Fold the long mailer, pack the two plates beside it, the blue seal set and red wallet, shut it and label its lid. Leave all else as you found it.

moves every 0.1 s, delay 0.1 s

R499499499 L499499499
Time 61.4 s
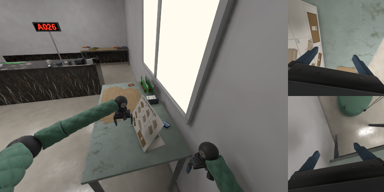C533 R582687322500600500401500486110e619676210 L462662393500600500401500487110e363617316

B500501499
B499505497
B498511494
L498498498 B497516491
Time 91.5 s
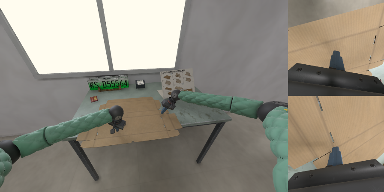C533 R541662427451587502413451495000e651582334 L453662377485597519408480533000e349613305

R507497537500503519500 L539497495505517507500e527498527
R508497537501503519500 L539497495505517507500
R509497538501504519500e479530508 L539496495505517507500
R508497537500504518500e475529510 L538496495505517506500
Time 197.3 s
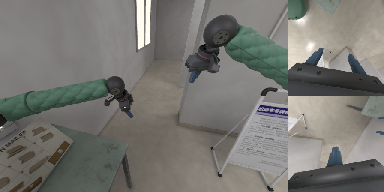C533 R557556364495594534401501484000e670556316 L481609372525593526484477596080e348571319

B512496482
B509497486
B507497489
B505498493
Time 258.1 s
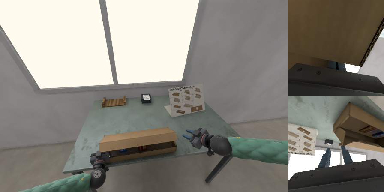C533 R569647363459556572428528436039e692566266 L427672361481505598402504481003e330632254

R487476518493491490504
R481475517492490489500
R475474516491488488505
R467473514491487487500
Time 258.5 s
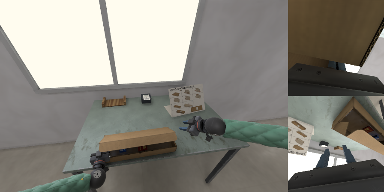C533 R563637371458569559442530424048e691569272 L427672361481505598402504481003e330632254

R462476510491488488504e476528556
R457478506491488488500
R453479503491488487504
R450483498491488487500
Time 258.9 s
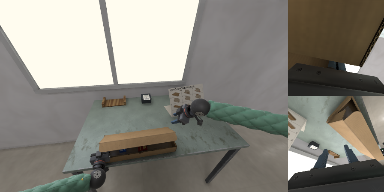C533 R547627375463583542463528412056e682580293 L427672361481505598402504481003e330632253

R448486495491489488500
R446491491491489488500
R446495488492489489500e441513565
R445498485492489489500e437510562
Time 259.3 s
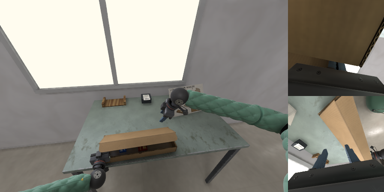C533 R526623373473593525482521404056e663589320 L428672360481505598402504481003e331632253

R447501484492490489503e438509555
R448507481492489488500e434510551
R449512479492489488500e433509545
R453518478492489489500
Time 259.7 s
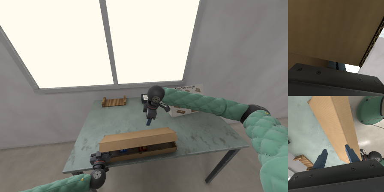C533 R505625366486598511500511401059e638593343 L428672360481505598402504481003e331631253

R456523477491489489500
R463532479493491491500
R469538481496494494500
R480543485
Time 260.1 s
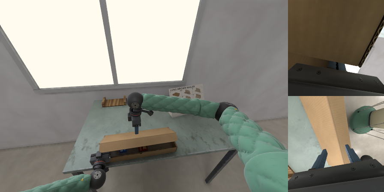C533 R487637358500600499515499401059e614598356 L429673360482505598402504481003e331632252

R491543490
R498540493501500501500
R501532496502500501500
R501518498
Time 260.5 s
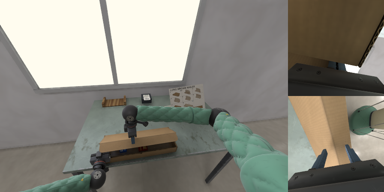C533 R483654354501600499516499401059e608608355 L429673360482505598402504481003e331632253

hold
hold
hold
L500499500499500500510
L500499499499500500508
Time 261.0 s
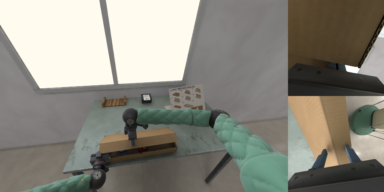C533 R483657354500600499516499401058e608610354 L428673360482505598402504481003e331632253

hold
hold
L501499500500499500510
L502498499
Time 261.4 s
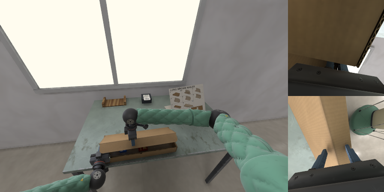C533 R483657354501600499516499401059e608610354 L428673360482505598402504481011e331631252

L502498499500500500500
hold
L502498489
L507497469e498501490
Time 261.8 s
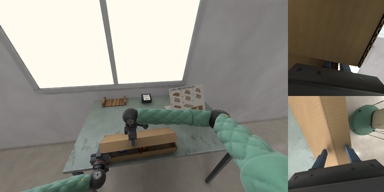C533 R483657354500600499516499401059e608610353 L428673360481505598402504481021e332632252

R501499499 L510497452e496501484
L510496446499500500500e495501481
L505496450495500499500e491494480
L495495457488501497500e484481480
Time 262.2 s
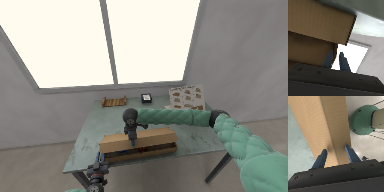C533 R483657354500600499516499401058e608610354 L432672341481507598402504481021e330632246

L482494469484502497500e476465480
L469493482482502496500e470451480
L461489497482501496510e470443483
L457487509481501496500e471438486
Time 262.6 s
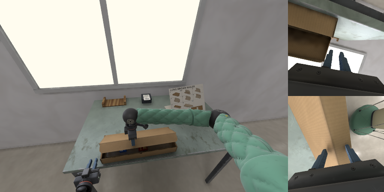C533 R483657354500600499516499401059e608610354 L422669330485530594402505482021e321619237

L459486520481502497520e477442492
L463486530482502497500
L473486538482502496510
L483487544482501496500
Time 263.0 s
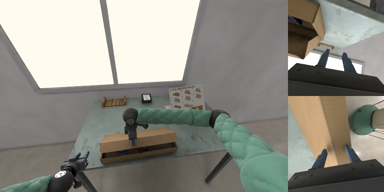C533 R483657354500600499516499401059e609610354 L406664340489554583402505483050e311595233

L494489548483501496508
L505492549484501496500e508504545
L514493548485501497508
L522495546486501497500
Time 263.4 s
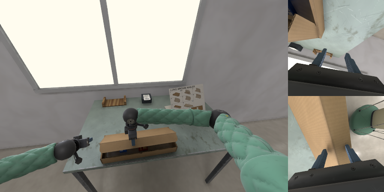C533 R483657354500600499516499401059e609610354 L404661360494573568402507484067e312592243

L528497544487502497507
L533499542487502497500
L536500538488501498505e528515561
L541502536489501498500e532514562
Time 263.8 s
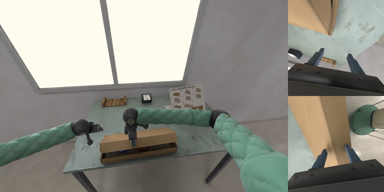C533 R483657354500600499516499401059e609610353 L416660378498584554402508484079e319598265

L542503534489501498500
L543505530489501498500
L546507528489501498500
L548509525489501498500
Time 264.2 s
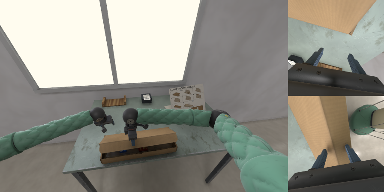C533 R483657353500600499516499401059e609610353 L433663392502592539402508485079e332603288

L549512521489501498500e544514547
L550514518489501497500e545513544
L550518513488501497500e546514540
L549524505487501497500e547518534
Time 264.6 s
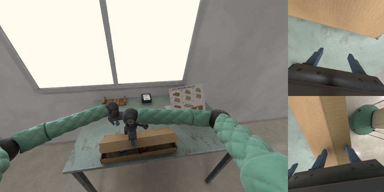C533 R483657353500600499516499401059e608610353 L453669401506597523402509485079e349609307

L542529495487501497500e541520524
L534535483487501497500e533522514
L520532477490501498500
L511523476
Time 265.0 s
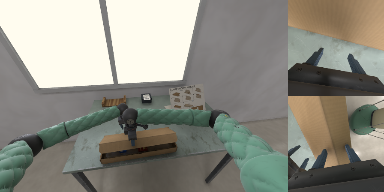C533 R483657353500600499516499401059e608610352 L468682397510599505402510484079e364616316

L504513481498500500500
L501504490
R501500499
hold
